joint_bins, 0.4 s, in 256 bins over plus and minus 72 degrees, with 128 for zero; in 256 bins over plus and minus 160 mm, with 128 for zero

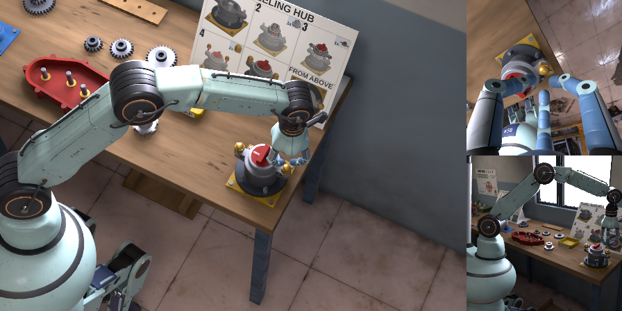R joints 47 35 72 8 66 95, 396 -432 163, -1 0 -100, -82 -58 1, 21, tips 0 -22 145, 14 8 144, -14 8 144. Torso joints 180. Base. Camera -426 -791 1834, 40 25 -88, 54 -84 1

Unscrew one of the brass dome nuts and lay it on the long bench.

128 130 126 129 129 127 54 128 125 129 134 131 131 122 131 131 128 128 128 128
